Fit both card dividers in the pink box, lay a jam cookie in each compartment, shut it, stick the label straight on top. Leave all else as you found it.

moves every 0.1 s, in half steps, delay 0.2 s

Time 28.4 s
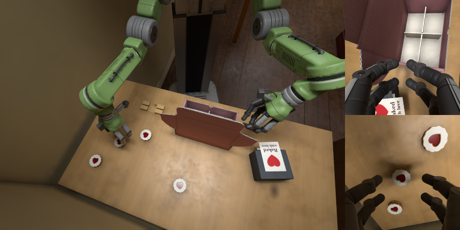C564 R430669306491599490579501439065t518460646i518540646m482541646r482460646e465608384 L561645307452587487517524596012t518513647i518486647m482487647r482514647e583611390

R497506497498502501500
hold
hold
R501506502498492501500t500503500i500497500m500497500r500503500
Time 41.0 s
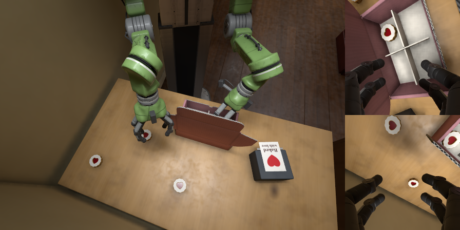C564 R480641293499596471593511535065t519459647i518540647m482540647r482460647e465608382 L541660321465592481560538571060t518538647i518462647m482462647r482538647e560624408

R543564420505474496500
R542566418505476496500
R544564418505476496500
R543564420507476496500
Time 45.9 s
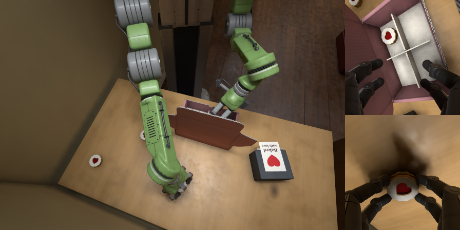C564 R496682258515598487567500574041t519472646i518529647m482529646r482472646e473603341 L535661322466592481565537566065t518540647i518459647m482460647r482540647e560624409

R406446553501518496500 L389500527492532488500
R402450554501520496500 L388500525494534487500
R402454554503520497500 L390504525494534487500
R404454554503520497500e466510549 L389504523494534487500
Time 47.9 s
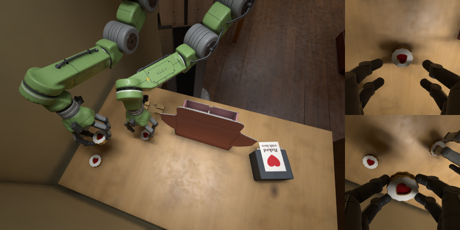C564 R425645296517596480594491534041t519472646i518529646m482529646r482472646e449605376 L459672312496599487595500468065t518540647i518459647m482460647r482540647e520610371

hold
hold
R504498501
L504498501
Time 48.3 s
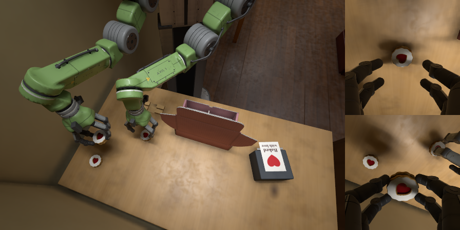C564 R425646296517596480594491534041t519472646i518529646m482529646r482472646e449605376 L459672312496599487595500468065t518540647i518459647m482460647r482540647e520610371

hold
L503498501
hold
L501500502500502500500t500497500i500503500m500503500r500497500
L501508502500508500500t500495500i500505500m500505500r500495500
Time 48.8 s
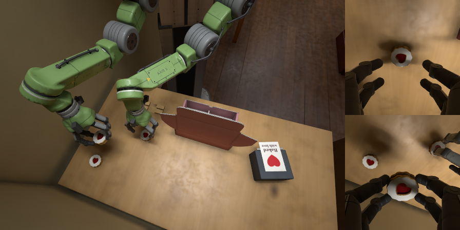C564 R425646296517596480594491534041t519472646i518529646m482529646r482472646e449605375 L459672312496599487595500468065t518540647i518459647m482460647r482540647e520610371

L501518502500514500500t500495500
L501536502501522502500t500499500i500501500m500501500r500499500
L499550503501526502500t500496499i500506499m500506499r500494499
L501554502498520501500t500498500i500502500m500503500r500498500
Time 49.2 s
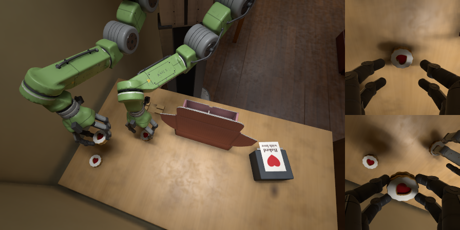C564 R425646296517596480594491534041t519472646i518529646m482529646r482472646e449605375 L459675312494599487592500460056t518536647i518463647m482464647r482536647e520611371

L501550502498512501500t500497499i500504499m500505499r500496499
L501540502t500500501i500500501m500499500r500500501
L501528504i500500501m500499500
L501512502i500499500
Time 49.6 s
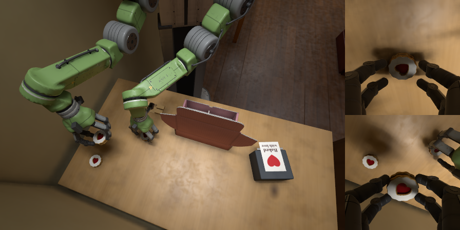C564 R425646296517596480594491534041t519472646i518529646m482529646r482472646e449605375 L458686312493599488587500450051t518533646i518467646m482468646r482533646e520612370

hold
hold
hold
L503498503
Lt500496499i500503500m500503500r500496499
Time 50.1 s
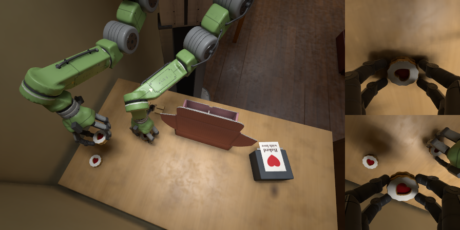C564 R425646296517596480594491534041t519472646i518529646m482529646r482472646e449605375 L458688312493599488587500451052t518534647i518466646m482466647r482534647e520612370

Lt500494499i500505500m500505500r500494499
R503496501
Lt500495500i500505500m500505500r500495500
Lt500501500i500505500m500501500r500496500
Lt500499500i500502500m500503500r500498500
Lt500495499i500507498m500508498r500493498
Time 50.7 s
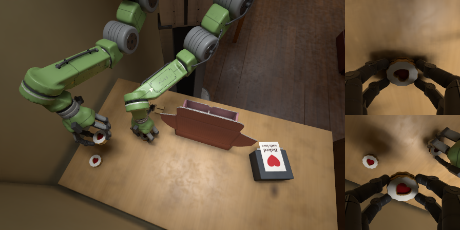C564 R425645296517596480594491534041t519472646i518529646m482529646r482472646e449605375 L458688312493599488587500451043t518529646i518470647m482470647r482529646e520612370

Li500508498m500509498r500492498
hold
Lr500492498
hold
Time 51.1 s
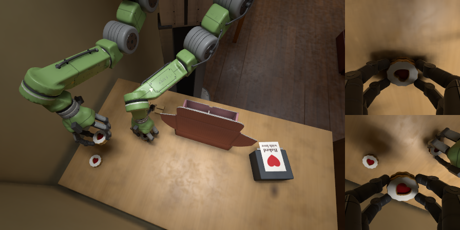C564 R425645296517596480594491534041t519472646i518529646m482529646r482472646e449605375 L458688312493599488587500451041t519528646i518471646m482471646r482528646e520612370

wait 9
L501494502
L502474499498500501500
L501452496494500502500
L500436481480496505500
L498430469467492507500
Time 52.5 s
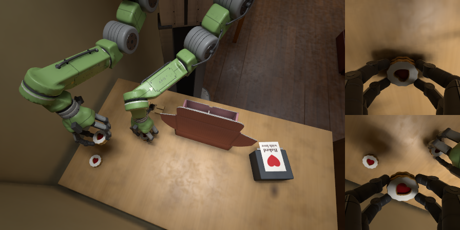C564 R425645296517596480594491534041t519472646i518529646m482529646r482472646e449605375 L458683311492599486587500451041t519528646i518471646m482471646r482528646e521613371

L500426458459488510500e520524527
L505420454461490509500e515518518
L518412454e508500499
R503498503 L530400456497498499500e497476473
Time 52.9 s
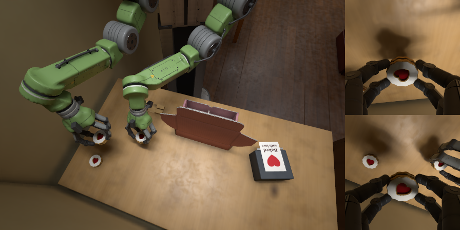C564 R425646296517596480594491534041t519472646i518529646m482529646r482472646e449606375 L458669303489592462590493457041t519528646i518471646m482471646r482528646e525617376

R513502514504500507500 L542398461517502494500e487458449
R528506526510500516500 L547398465529506492500
R549510545514500529500 L552400472537508490500
R565514560519498536500 L556404477540508488500
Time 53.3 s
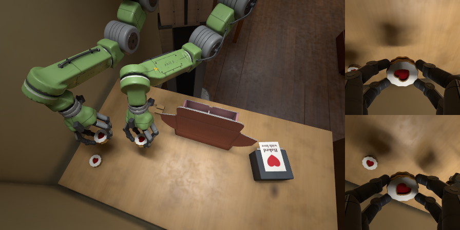C564 R427646299512598482594494534041t519472646i518529646m482529646r482472647e451606377 L465649294490594468590494456041t519528646i518471646m482471646r482528646e523610368

R579516572522498541500 L566408482539508489500
R584518575523500543500 L578414482535508490500
R590520573519504542500 L590426486529506492500
R593522570515506537500 L599436488521504495500
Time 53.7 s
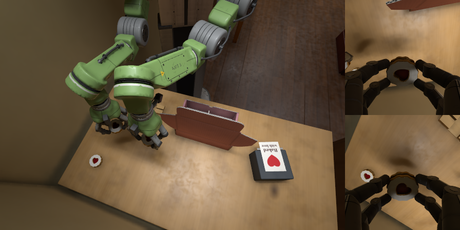C564 R441650312485599496592516535041t519472646i518529646m482529646r482472647e460608389 L478631291496600493587500450041t519528646i518471646m482471646r482528646e523593355

R598522566510508530500 L605448492513502496500
R602524558504512524500 L610454494509502497500
R607524548494516515500i501491498m501492499r501507499 L614462499
R610524537484520503500i501491498m501492499r501507499 L616466499502502499500
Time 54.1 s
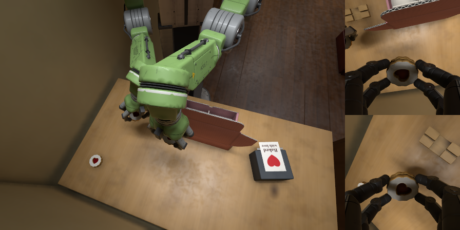C564 R460654325462593504588535532041t519472646i518529646m482529646r482472647e462606397 L498619288498600504586503449041t519528646i518471646m482471646r482528646e533582351

R607520523476524491500i501491498m501492499r501507499 L616472501498500501500
R603518512471524482500i501492497m501492498r501507498 L618474500496500501500
R605516498468526475500i501492497m501492498r501507498e501516502 L619478502494500502500e558476529
R608516489467526471500i501492498m501492498 L617482503492498503500
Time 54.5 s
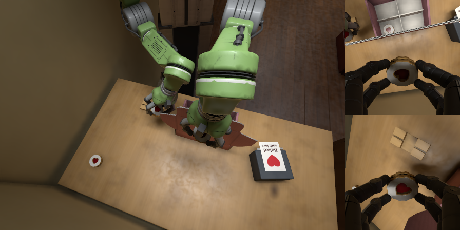C564 R481658330464593495592536512041t519472646i518529646m482529647r482472647e462604398 L522613288497600502586504448041t519528646i518471646m482471646r482528646e545577356

R611512479471526470500i501492498m501493498 L617484503491498503500
R611510471476524468500i501492498m501493498 L617486503488498502500
R610506463483520468500i501492498m501493498 L615488503488498502500
R605504456487518467500i501492499m501493499r501507499e520502478 L609490505489498504500e544524512
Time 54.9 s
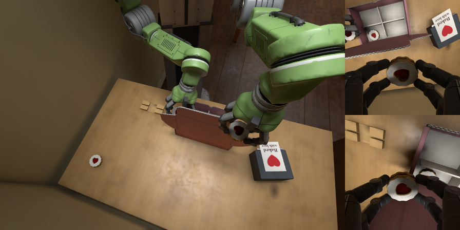C564 R503661326480596481598518490041t519472646i518529646m482529646r482472647e465607396 L546610288495600495586502449041t519528646i518471646m482471646r482528646e556577362

R603502450488518466500i501492499m501493499r501507499 L588490504491498503500
R602500446490516465500i501492499m501493499r501507499 L563494504494498500500
R602500444493516467500i501492498m501492499r501507499 L530494502
R594502447495514466500i501492498m501492499r501507499 L509498501
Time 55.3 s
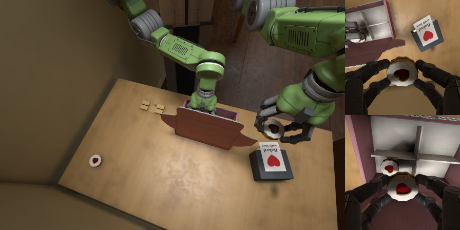C564 R525662316498597474597496477041t519472646i518529646m482529646r482472647e473608388 L564608288492599488587501450041t519528646i518471646m482471646r482528646e563581364

R571510459495510474500i501492498m501492499
R542518475496506482500i501492498m502492498r501508498
R518516492i501492498m502492498r501508498 L497498505498500501500
R506506498i501492498m502492498r501508498
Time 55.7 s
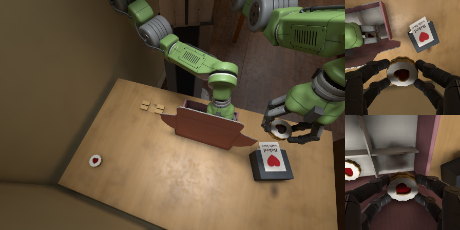C564 R540664307512595471593479470041t519472646i518529646m482529647r482472647e479609381 L566608288493599488587500450041t519528646i518471646m482471646r482528646e564581364

Ri501492498m502493498r501507498
R498498501499500498500i501492498m502493498r501507498
R498498501i501492498m502493498r501507498 L498498501
Ri501492498m502493498r501507498
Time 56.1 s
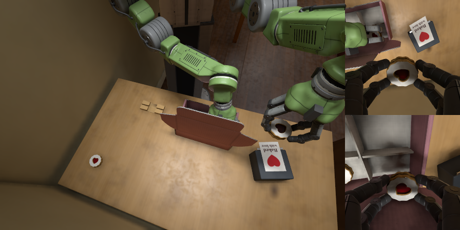C564 R541665307514595471593477470041t519472646i518529646m482529646r482472647e479609381 L566608288492599488587500450041t519528646i518471646m482471646r482528646e564581364

R498498501i501492498m502493499r501507499
Ri501492498m502493499r501507499 Lt500494499r500493499
R497498503i501492498m502493499r501507499
Ri501492498m502492498r501508498
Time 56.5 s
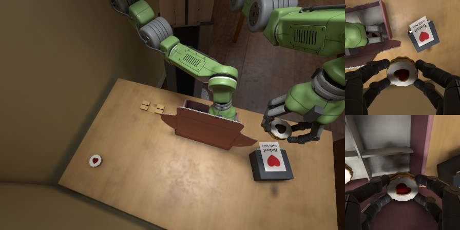C564 R541665307514595471592477470041t519472646i518529646m482529646r482472647e479609381 L566608288492599488587500450041t519528646i518471646m482471646r482528646e564581364

Ri501492498m502492498r501508498
Ri501492498m502492498r501508498
R498510501i501492498m502493499r501507499e501492497
R496530501i501492498m502493499r501507499
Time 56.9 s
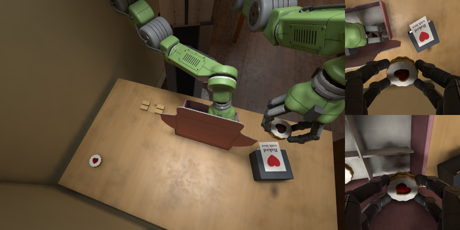C564 R541665307514595471592477470041t519472646i518529646m482528646r482472647e479609381 L566608288492599488587500450041t519528647i518471646m482471646r482528646e564581364

R497548503i501492498m502493499r501507499
R497558503i501492498m502492498r501508498
R499554503i501492498m502492498r501508498
R498548501i501492498m502492498r501508498
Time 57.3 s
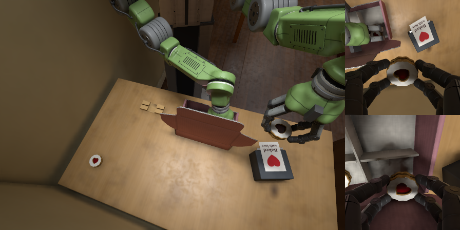C564 R541674307514595471592477470041t519472646i518529646m482529646r482472647e479610381 L566608288493599488587500450041t519528647i518471646m482471646r482528646e564581364

R499538503i501492498m502493498r501507498
R499528503i501492498m502493498r501507498
R499522503i501492498m502493498r501507498
R501516502i501492498m502493499r501507499
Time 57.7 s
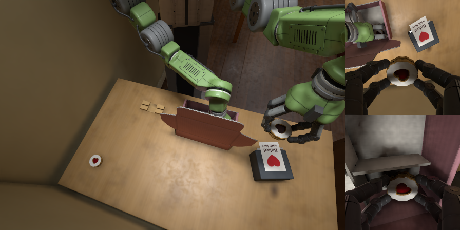C564 R540682307514595471592477470041t519472646i518529646m482529646r482472647e479612381 L566608288492599488587500450041t519528647i518471646m482471646r482528646e564581364

R501512502i501492498m502493499r501507499
Ri501492498m502493499r501507499
Ri501492498m502492499r501508499
Ri501492498m502492498r501508498
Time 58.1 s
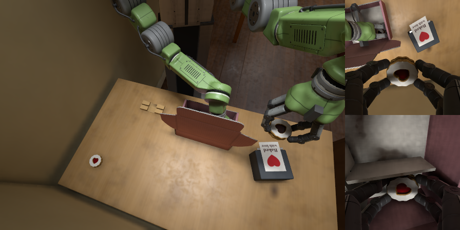C564 R541685307514595471592477470041t519472646i518528646m482529646r482472647e480613381 L566608288492599488587500450041t519528647i518471646m482471646r482528646e564581364

Ri501492498m502493498r501508498
Rt500503499i501496499m501496499r501504499
Rt500499500i500499500m500500501r500499500
Ri500501500m500501500
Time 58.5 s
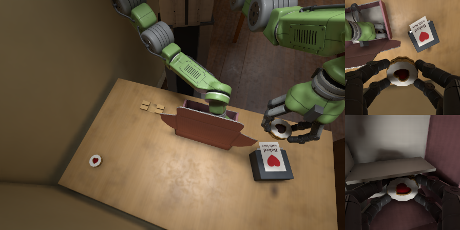C564 R541685307514595471592477470041t519472646i518529646m482529646r482472647e480613381 L566608288492599488587500450041t519528647i518471646m482471646r482528646e564581364

Rt500498500i500502500m500502500r500498500
Rt500498500i500503500m500502500r500498500
Rt500498500m500502500r500498500
Rt500498500i500503500
